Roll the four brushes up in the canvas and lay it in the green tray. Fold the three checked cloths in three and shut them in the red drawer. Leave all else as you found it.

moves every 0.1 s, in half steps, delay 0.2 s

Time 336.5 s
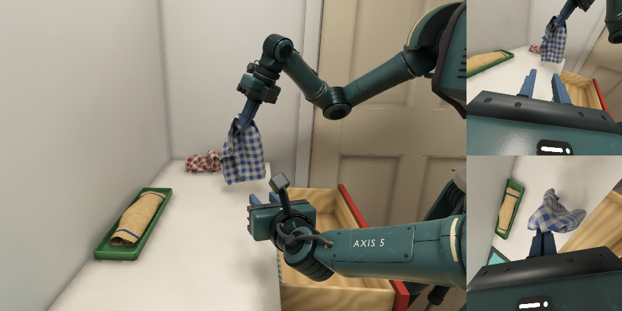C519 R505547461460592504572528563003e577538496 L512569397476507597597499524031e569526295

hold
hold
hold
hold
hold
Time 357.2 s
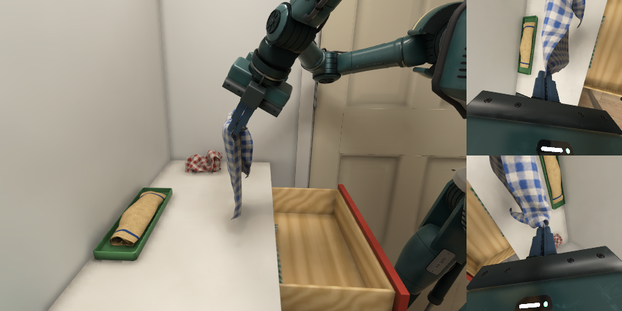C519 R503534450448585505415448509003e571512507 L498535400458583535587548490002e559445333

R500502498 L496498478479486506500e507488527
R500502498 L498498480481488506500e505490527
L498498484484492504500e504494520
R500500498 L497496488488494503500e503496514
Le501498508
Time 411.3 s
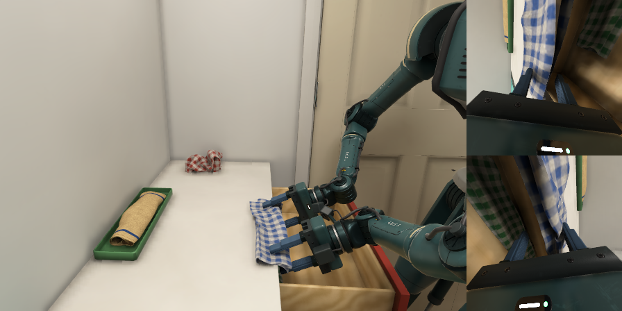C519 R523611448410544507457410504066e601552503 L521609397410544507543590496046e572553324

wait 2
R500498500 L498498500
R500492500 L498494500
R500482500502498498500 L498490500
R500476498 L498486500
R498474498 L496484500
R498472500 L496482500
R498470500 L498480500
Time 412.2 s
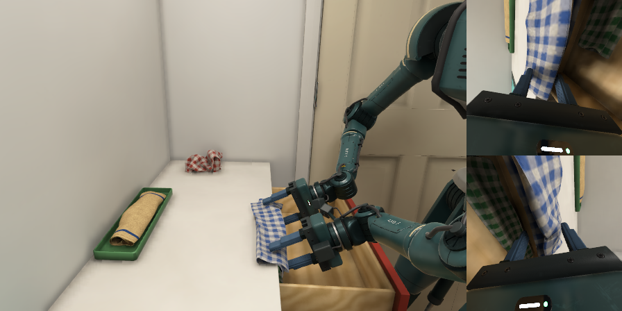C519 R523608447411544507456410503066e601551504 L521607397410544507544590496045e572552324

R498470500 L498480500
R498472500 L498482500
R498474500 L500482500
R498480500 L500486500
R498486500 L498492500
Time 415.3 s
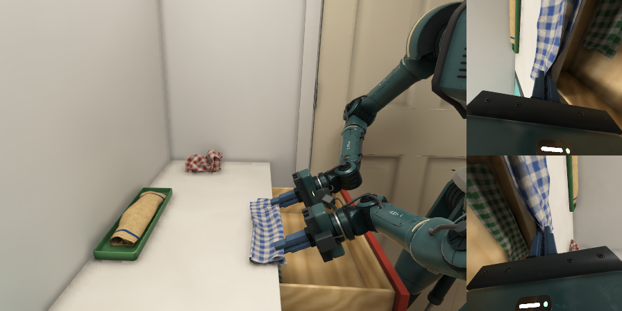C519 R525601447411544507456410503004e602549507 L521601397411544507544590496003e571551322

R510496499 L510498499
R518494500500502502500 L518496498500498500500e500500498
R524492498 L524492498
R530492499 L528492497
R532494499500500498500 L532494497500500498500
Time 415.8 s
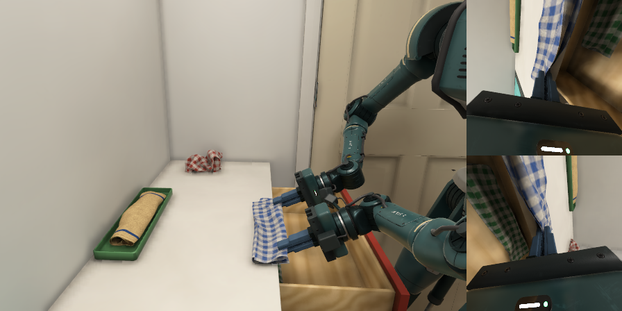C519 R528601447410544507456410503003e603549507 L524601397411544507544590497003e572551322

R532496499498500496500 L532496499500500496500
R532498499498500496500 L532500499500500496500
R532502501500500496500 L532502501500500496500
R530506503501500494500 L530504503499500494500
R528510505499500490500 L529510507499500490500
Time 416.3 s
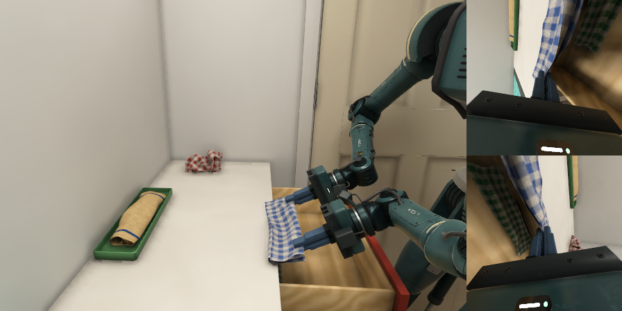C519 R536599447411546507454411504003e607549510 L532599396412547507546589497003e574553320

R525516508499500486500 L525516508499500486500
R519522512498500482500e499488512 L519520512500500482500e497502510
R513526513498500482500e495488510 L513524513498500482500
R505526513500500484500e495492506 L507528513498500484500
R501530512499500486500e496494504 L501530512499500486500
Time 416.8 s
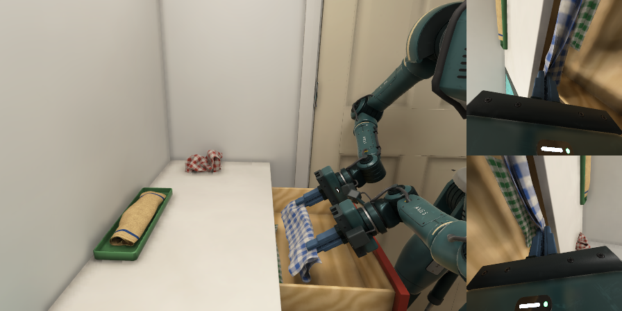C519 R544603449417556506445417504003e609547512 L540603398417556506556583496003e576554322

R497530512499502486500 L497530512499500486500
R493530511497500486500 L493530511499500486500
R491528511497500488500 L493530509499500488500
R493526511499500490500 L493526507499500490500
R495520506499500492500 L495520506501500492500
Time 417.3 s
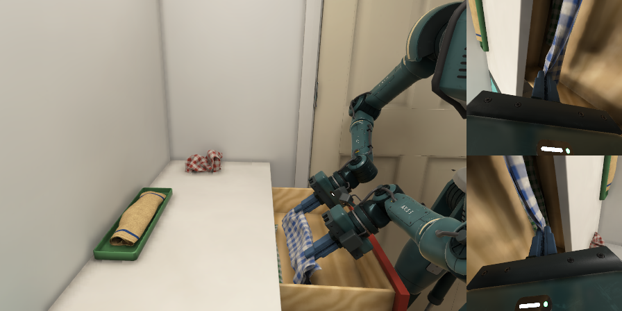C519 R544611452426567506434425505003e608545513 L540611402426567505567574495003e575555325

R498514504501500494500 L495514506501500494500
R498508502500500496500 L498508502500500496500
L500502500
hold
hold
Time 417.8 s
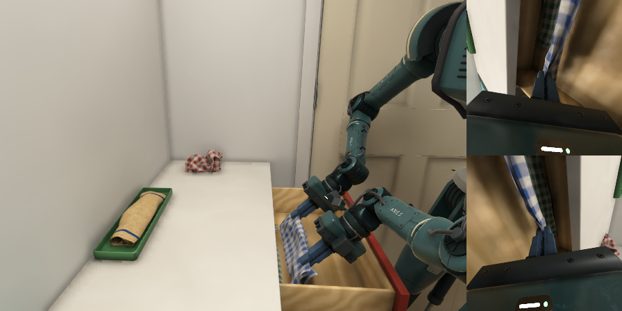C519 R542616453430571506429430506003e606545513 L538616403431572505572570495003e575556327

hold
hold
hold
hold
R500504502 L498504502
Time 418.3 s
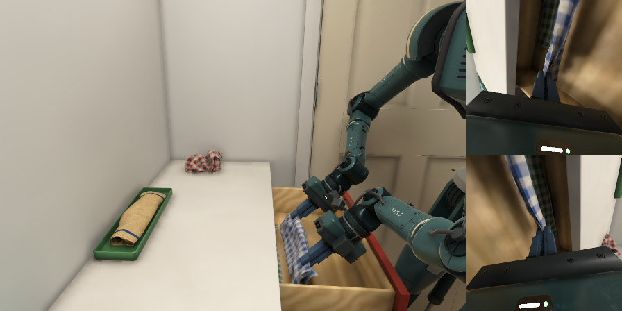C519 R542616453430572505429430506003e606545513 L538616403431572505572569495003e575556327

R498510502 L496508502500500498500
R496516500500500498500 L492514501
R496520500 L490518501500500498500
R496524500500500496500 L490520501500500496500
R498524500498500496500 L490520501498500496500
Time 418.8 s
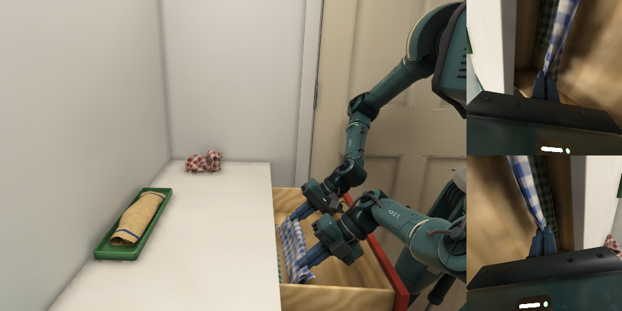C519 R542618454431572506428431506003e606546512 L537618403431573505572569495003e575556328

R500524500499500494500 L494520501498500496500
R502524500501500494500 L500520500501500494500
R506522499499500490500 L506520499499500490500
R512520497497500486500 L512520497499500486500
R512518499500500484500 L518520500500500484500
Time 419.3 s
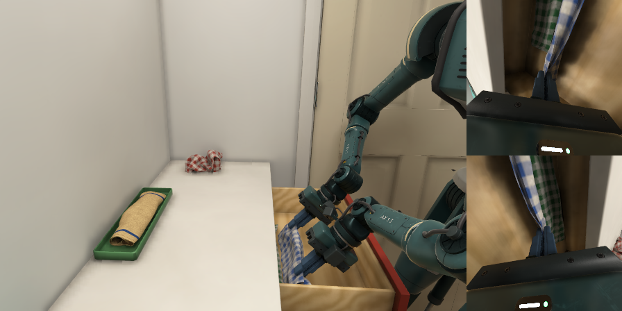C519 R542625454434575505425434506003e605548510 L536624403435576505576565495003e575556329

R514518499500500484500 L520520498498500484500
R514518499499500486500 L520520498497502486500e496498502
R514516499499500486500 L520520498499500486500
R514516499497500486500e486494499 L520518496499500486500
R514516497497500486500 L522518498500500484500
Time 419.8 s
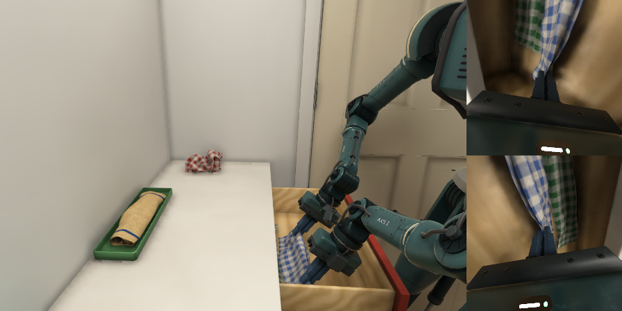C519 R545630453446584505416445507003e604548509 L541629403446584504584554494003e575557330

R514516497499500486500 L520518498499500486500
R514514499499500486500 L516516498499500488500
R510510499499500490500 L512514497499500490500
R506508499499500492500 L508510499499500492500
L506504501
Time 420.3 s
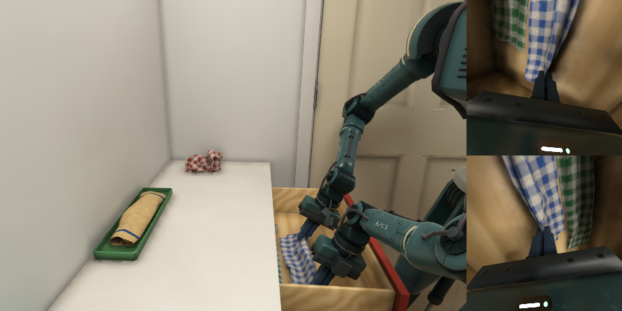C519 R549634453457590503410457507003e601547509 L546634402457590504590543494003e576557330

hold
L500500500
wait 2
R498500500 L498500500
R496502502 L496500502
R494502501500500502500 L494500501
L492500501
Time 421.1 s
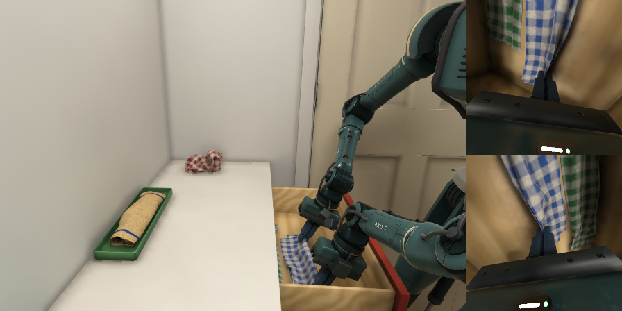C519 R550635453459591503409459507003e601547509 L547635402460591503591540493003e576557330

R496500500 L492502501500500502500
R494500499502500502500 L492502501
R494500501 L496500500500500502500
L496500500
L498500500
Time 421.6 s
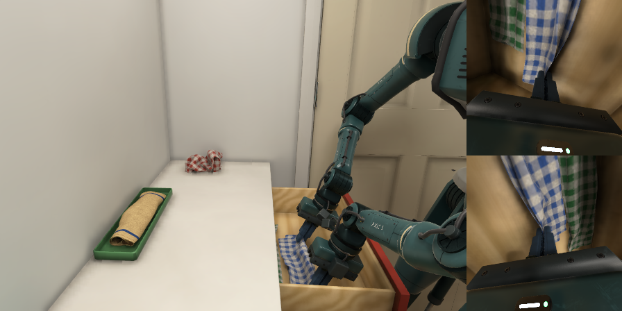C519 R548635453458591503410458507003e600547508 L545635403459591503591541493003e575557331

hold
hold
hold
R500500500500500500519 L500500500500500500519
hold
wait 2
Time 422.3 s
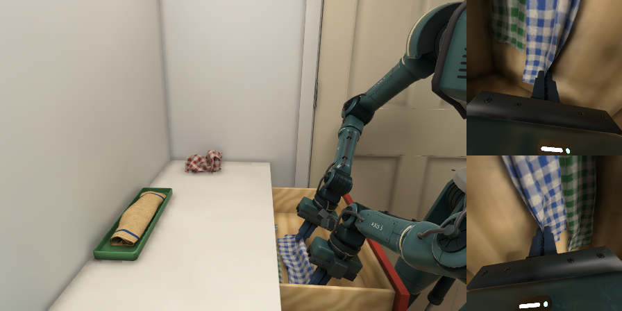C519 R548635453457590504410457507007e600547508 L544635403458591503591542493003e575557331

hold
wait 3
R504498500500500498500 L504498500500500498500
R510496499500500496500 L508496501500500496500
R516494498499500492500 L514494499501500492500
R522490496499500490500 L518490498499500490500
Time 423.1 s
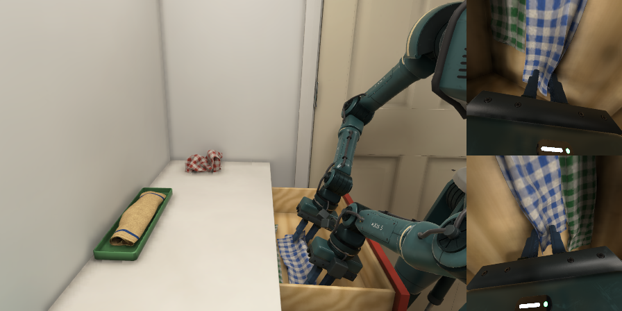C519 R548635453458591504410458507022e600547508 L544635403459591503591541493022e575557331

R524486496499500490500 L518484496499500490500
R522482498499500488500 L518480498499500490500
R518478500499500490500 L514478497499500490500
R512476499499500492500 L508476499499500492500
R504474498 L502474500
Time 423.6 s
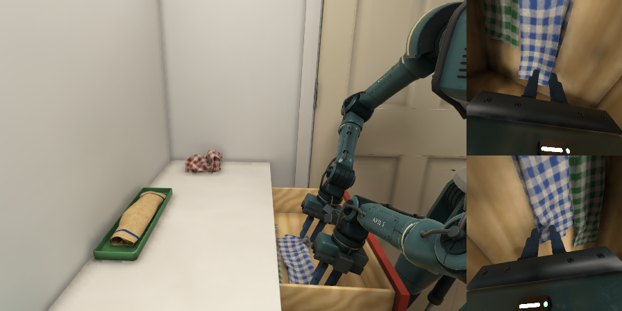C519 R554632452466594503406466507022e600545510 L549631402467594503594533493022e575556329

R496472500500500500500 L496474502500500500500
R492472501500500502500 L492472501
R490472501500502504500 L490470501500500502500
R490470501 L488470501500500504500e486488497
R490470501502500502500 L490472501502498504500e486488497
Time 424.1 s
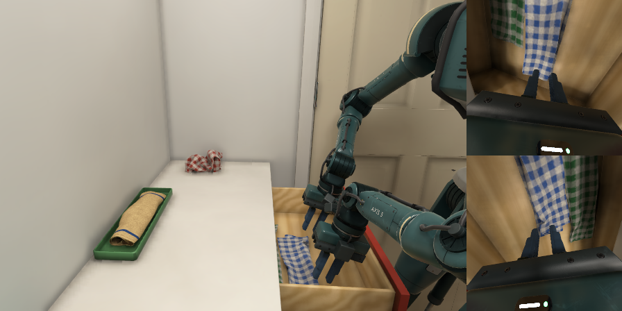C519 R555625452469595502405469507022e600542513 L550625402470595503595530493022e573554327

R490474501502500504500 L490474501
R492476501 L492476501500500502500
R494480501 L494482501
R494486499 L496486502500500502500
hold
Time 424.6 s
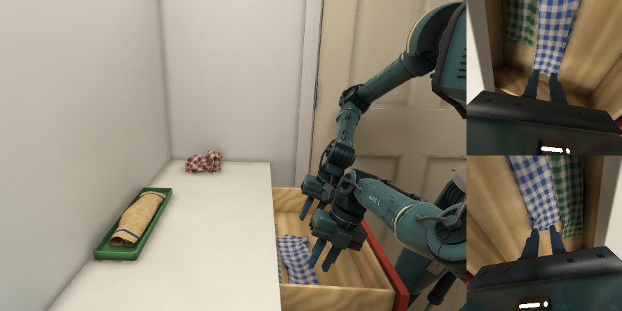C519 R552617453466594503406466508022e599539515 L547616402467594503594533494022e570551326

hold
hold
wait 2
R502502500
L500502500
hold
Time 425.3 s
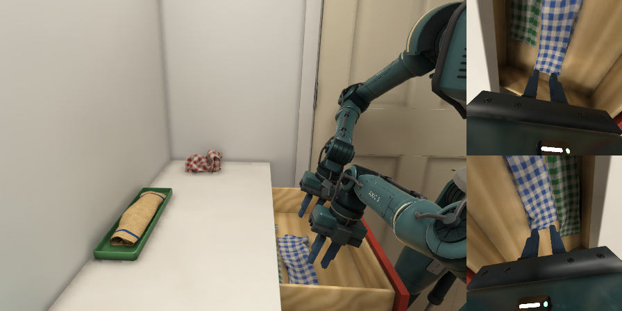C519 R551615453466594503406466508022e599539515 L546615402466594503594534494022e569551326

hold
hold
R494490499502500502518
R486478499502500504500
R478460496501500506500
R474448496503500508500
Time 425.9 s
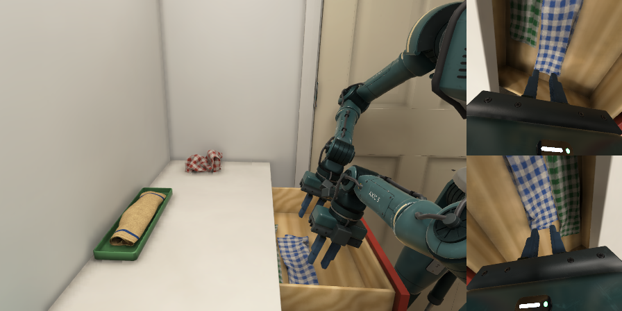C519 R551614453465594503407465507026e599539515 L546615402466594503594534494022e569551326

R466440497505500509500e478480502
R462438498505500509500e474478500
R458442502507496507500
R453448506512490505500
R447452509516484504500
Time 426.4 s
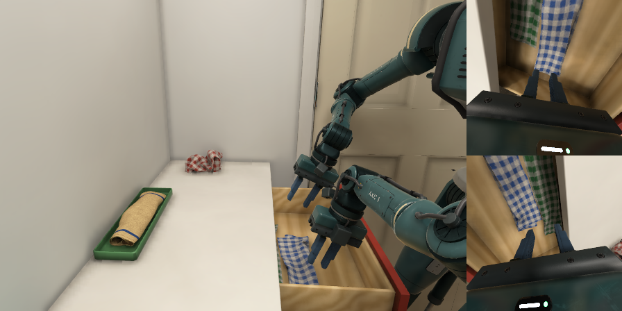C519 R543600452459591506409458506040e594534515 L546615402466594503594534494022e569551326

R442456515520480502500
R440462518522478500500
R440466522522478500500
R443470529522478498500
R446472537522478498500
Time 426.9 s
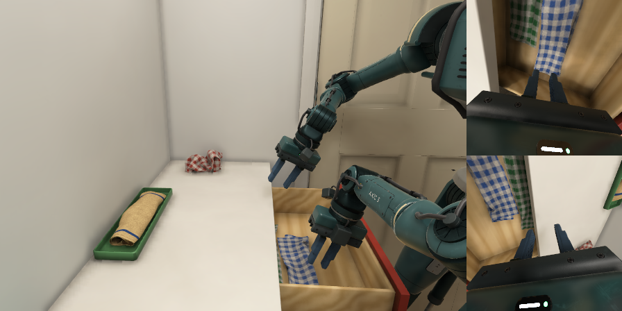C519 R528587455454588514411456485040e586528514 L546615402466594503594534494022e569551326

R450476543522480496500
R453482550522480496500
R457486554522480496500
R458486558525482494500
R460488558525482494500
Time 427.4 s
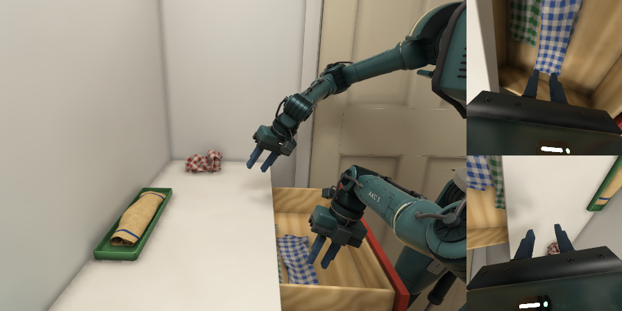C519 R513581465453585523416465458040e581520514 L546615402466594503594534494022e569551326

R462490561522480496500
R466496565521482494500
R470498565519482494500e499478508
R472502566519482494500
R471504570517482494500
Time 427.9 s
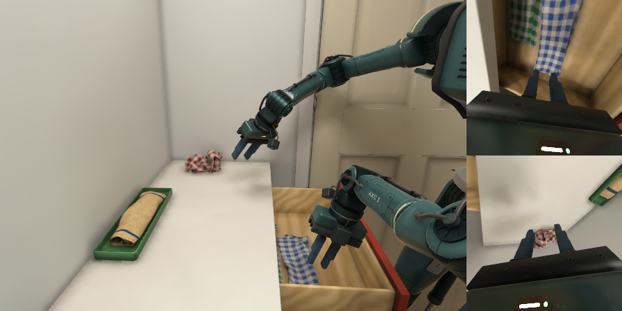C519 R502578482452582532424480437040e580515515 L546615402466594503594534494022e569551326

R476506566515484491500
R478506558515486493500
R484502545513490495500
R489500531508492497500
R494500516
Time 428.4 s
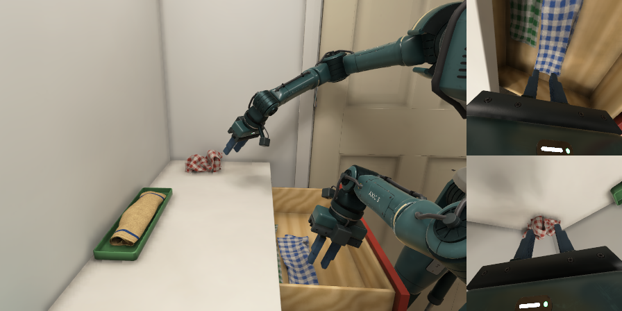C519 R495579500452579537435496424040e581511517 L546615402466594503594534494022e569551326

hold
hold
hold
R500502500498506504492
R502502502495512506500
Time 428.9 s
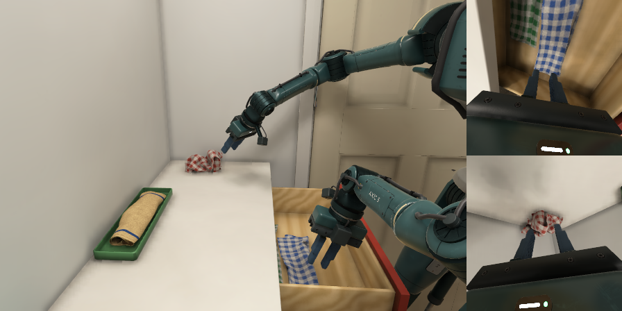C519 R493580504452579538438500422040e581511518 L546615402466594503594534494022e569551326

R502500502491518509500
R500500500487522513494
R500502500487526513500
R498502500487528515500
R498502498487528515500
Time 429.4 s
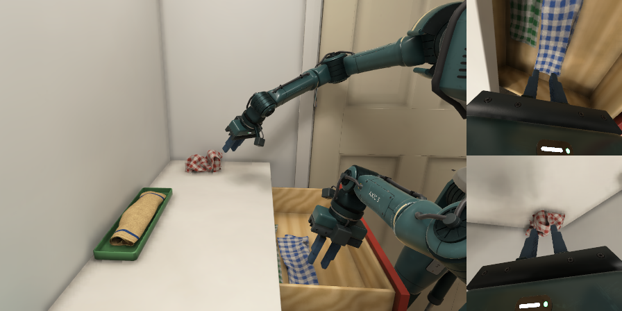C519 R494580505451578540427489433026e582512518 L546615402466594503594534494022e569551326

R500502500485528515500
R500500500485528515500
R500502500487528515500
R500502500487528515500
R500502500485528515500
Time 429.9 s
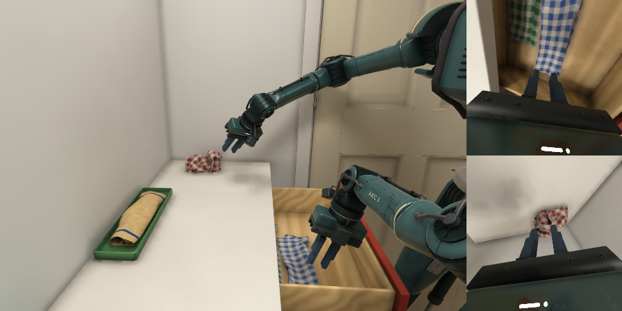C519 R493580505452577542415470458026e582515517 L546615402466594503594534494022e569551326

R498502500485528515500
R500502500487528515500
R500500500487528515500
R500502498487528515500
R500504500487528515500e498504496
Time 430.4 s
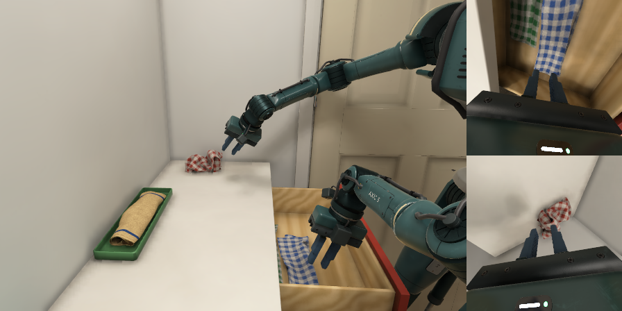C519 R493581505453576545412454487026e582519515 L546615402466594503594534494022e569551326

R500504500486528517500
R498504500486528517500
R498504500486528517500
R500504502486528517500
R500504502489526515500
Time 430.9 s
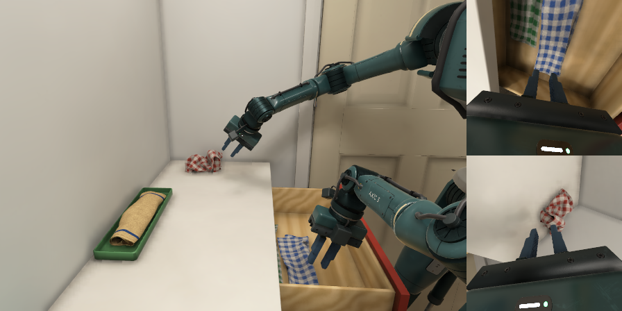C519 R493581504454575547421441517026e581521514 L546615402466594503594534494022e569551326

R500504500489526515500
R500504500486528517500
R500504500486528517500
R500506500486528517500
R500504502488528517500
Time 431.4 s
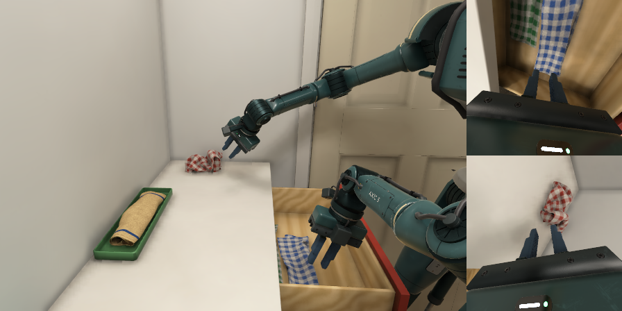C519 R493582505456574550439434544026e581525512 L546615402466594503594534494022e569551326

R500504500488528517500
R500506500486528517500
R500504502486526517500
R500506502488526517500
R498506500488526517500
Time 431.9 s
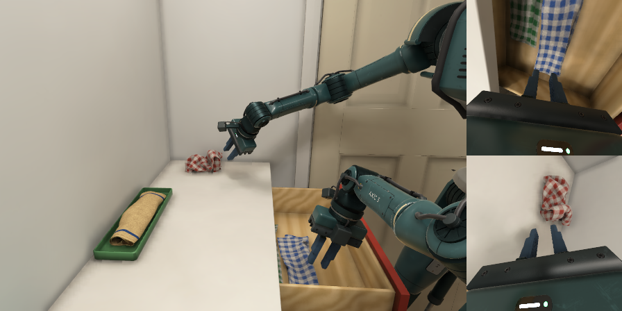C519 R493584505457574552462433564026e581528509 L546615402466594503594534494022e569551326

R498506500488526519500
R500506502488528519500e499506494
R500508502488528519500
R498506500488526519500
R500506500488526517500
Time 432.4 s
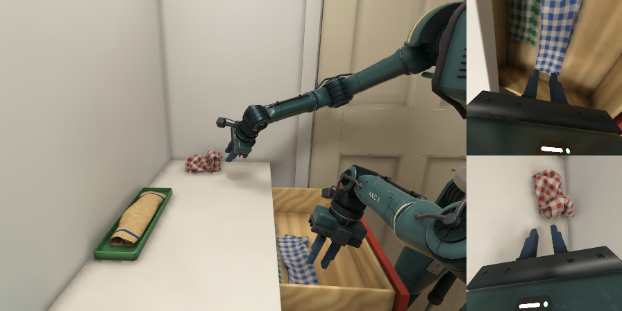C519 R492585506459573555496439579026e581531507 L546615402466594503594534494022e569551326

R500506502488526519500
R500508502488526519500
R498506502488526519500
R498506500490526519500
R500508500490528517500
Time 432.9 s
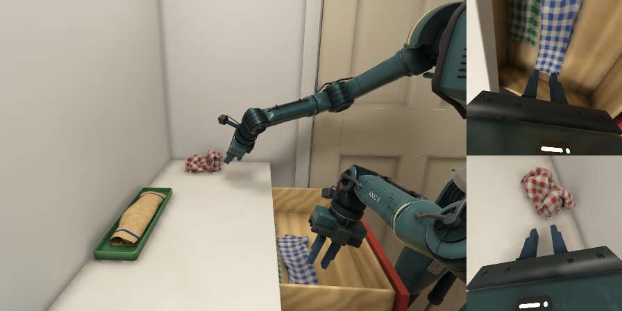C519 R492587506460572556527450583026e581534505 L546615402466594503594534494022e569551326

R500508502488528519500
R498508502488526519500
R498510504490526519500
R498512504490526521500
R497512506492524521500
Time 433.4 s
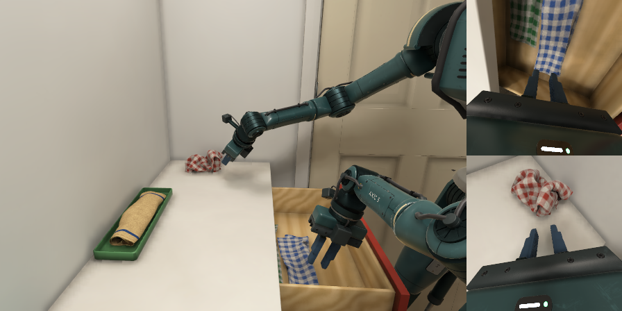C519 R492589506463572559555466576026e581538501 L546615402466594503594534494022e569551326

R497514506492526521500
R498516504492526521500
R496514504492524521500
R495512506492524519500
R497512506492522517500
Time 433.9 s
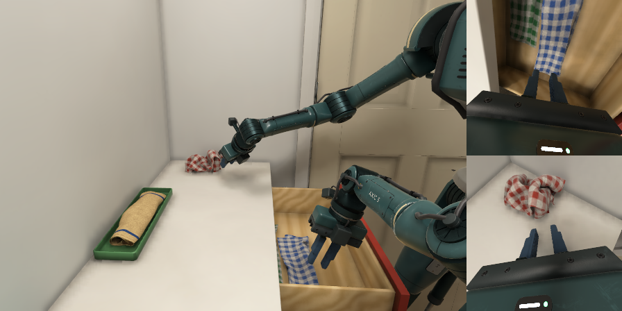C519 R491593508463569562578486561026e581541497 L546615402466594503594534494022e569551326

R498510502495516514500
R500506502497512510500
hold
hold
hold
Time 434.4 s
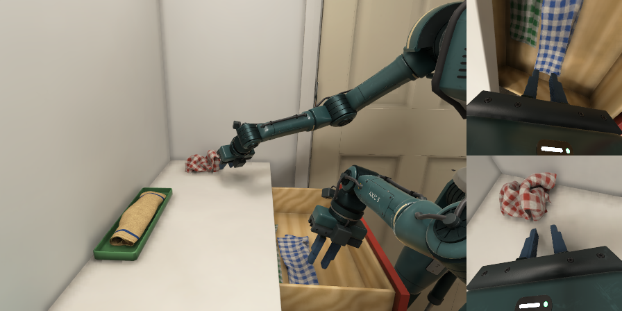C519 R490596509465568565588500548026e580543493 L546615402466594503594534494022e569551326

hold
R500502504e497494506
R497502510
R496502516
R494504518
R492506519
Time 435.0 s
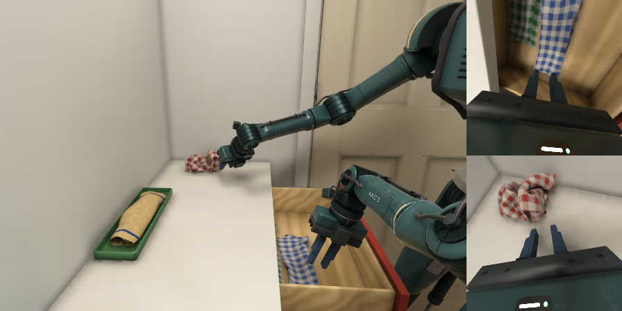C519 R490596510465568565588500548026e579542493 L546615402466594503594534494022e569551326

R490506519
R492506521
R494506522
R492506519
R492504519
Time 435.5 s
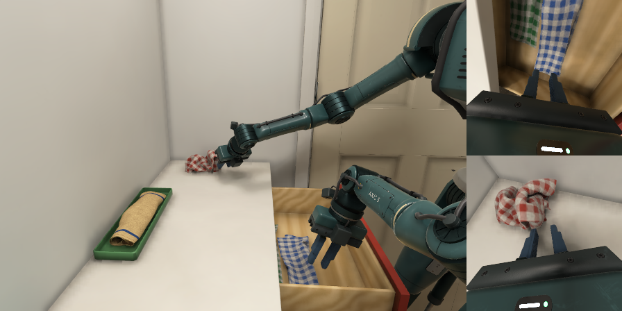C519 R488598516465568565588500548026e578541493 L546615402466594503594534494022e569551326

R494504520
R494504518
R495504512
R497502508
R499502506
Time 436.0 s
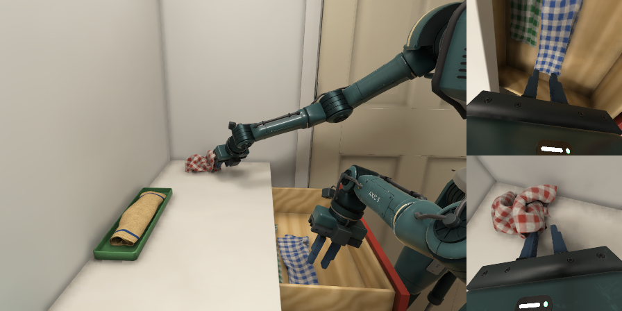C519 R486599521465568565588500548026e576540492 L546615402466594503594534494022e569551326

hold
hold
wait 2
R500500500498500500492
hold
hold
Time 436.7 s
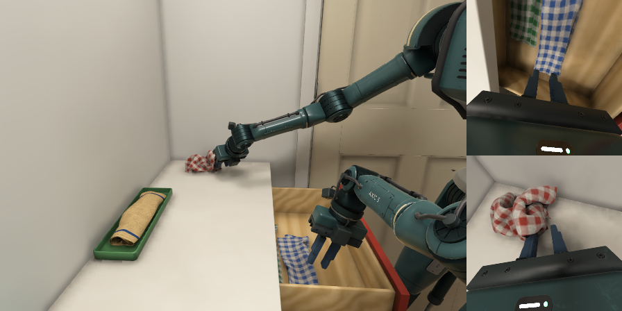C519 R486599522465568565588500548026e576540492 L546615402466594503594534494022e569551326

R500500500502500500492
hold
R500500500500500500496
R500500500
R500500500500500500497
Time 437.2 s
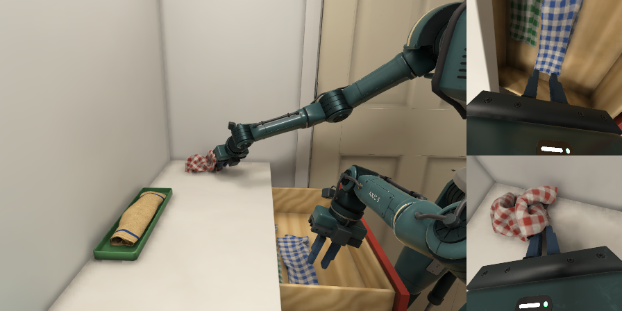C519 R485599522465568565588500548010e576540492 L546615402466594503594534494022e569551326

hold
hold
hold
hold
R506498501500500500530
R510496501
